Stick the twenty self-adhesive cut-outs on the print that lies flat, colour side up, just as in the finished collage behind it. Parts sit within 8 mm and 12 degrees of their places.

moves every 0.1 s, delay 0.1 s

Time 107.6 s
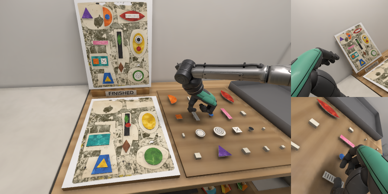C536 R558597356498600500599502511012t517528606i517566608m507543574r490541566l479539559e590527293 L400531282538574556485564425096t515512623i521394624m504394625r487393622l472396602e390553167 E491526

R556500506
R553503505
R547506505
R533510503
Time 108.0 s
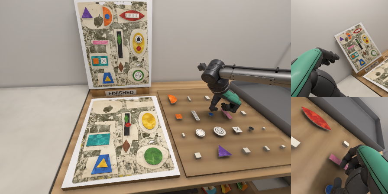C536 R581597358499600500599501512012t517528606i517566608m507543574r490541566l479539559e602529285 L400530282538574556485564425096t515512623i521394624m504394625r487393622l472396602e390553167 E491526

R518513502
R507511500
R502506500
R500502500
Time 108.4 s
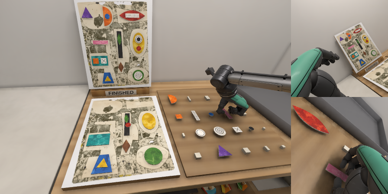C536 R591602359499600500599501512012t517528606i517566608m507543574r490541566l479539559e605532282 L400530282538574556485564425096t515512623i521394624m504394625r487393622l472396602e390553167 E491526

hold
hold
Rt500503500i500497500
Rt500505500i501495500
Ri501495500
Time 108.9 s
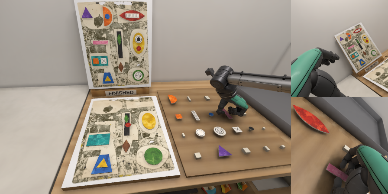C536 R591602359499600500599501512011t517528606i517566608m507543574r490541566l479539559e605532283 L400530282538574556485564425096t515512623i521394624m504394625r487393622l472396602e390553167 E491526

Ri501495500
Ri500495500
Rt500497500i500495500
Rt500499499i500499499
